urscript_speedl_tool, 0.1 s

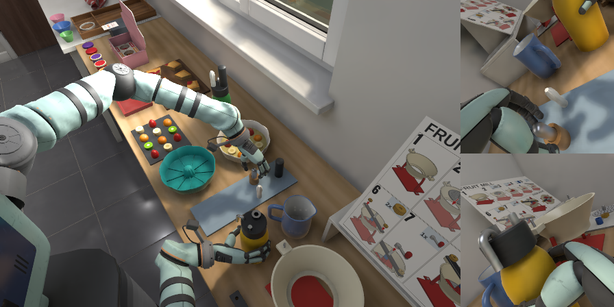R 11 698 325, 65 25 72, 74 0 -67, 60, tips 13 4 104, 17 76 105, 3 77 105. L 19 734 550, 0 100 0, -84 1 54, 38, tips 13 -12 104, 17 -63 106, 3 -62 105. Base. Camera 1594, -6 76 65, 100 7 0

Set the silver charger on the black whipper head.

speedl(in_tool([0.000, 0.000, 0.000, 0.00, 0.00, 0.00]), a=5) # right
rq_move(112) # right
set_thumb([0.000, 0.000, 0.000]) # right
set_index([0.000, 0.000, 0.000]) # right
set_middle([0.000, 0.000, 0.000]) # right
speedl(in_tool([-0.004, -0.007, 0.005, 0.00, 0.00, 0.00]), a=5) # left
rq_move(164) # left
set_thumb([0.000, -0.042, -0.011]) # left
set_index([0.000, 0.034, -0.010]) # left
set_middle([0.000, 0.009, -0.010]) # left
set_base([0.000, 0.000, 0.00])
